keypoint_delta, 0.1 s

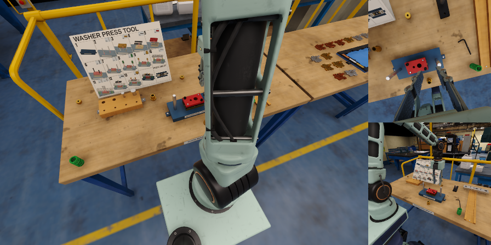R 102 447 503, 1 100 0, 94 -1 34, 43. Base. Camera 625, 0 85 53, 100 0 0

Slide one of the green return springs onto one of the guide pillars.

R453494473488500495512500504
